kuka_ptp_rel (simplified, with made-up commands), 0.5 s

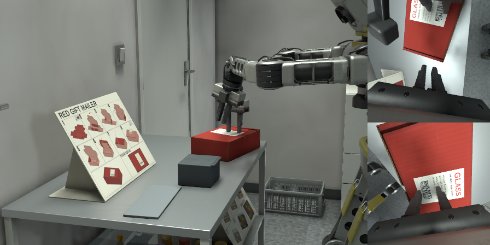R joints 83 36 -94 85 85 -81 -17, 502 -180 911, 0 0 -100, 92 -40 0, 36. L joints 86 10 -88 78 74 -78 -45, 531 -30 982, 28 -12 -95, -87 39 -31, 14. Torso joints 443. Base. Camera 284 1825 1355, 20 -96 -20, -98 -20 -2

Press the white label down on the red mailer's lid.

R: PTP_REL {A1 -0.52, A2 -0.14, A3 -0.13, A4 -0.25, A5 -0.33, A6 0.47, A7 -0.04}
L: PTP_REL {A1 0.00, A2 -0.12, A3 0.07, A4 -0.47, A5 0.09, A6 0.02, A7 -0.36}
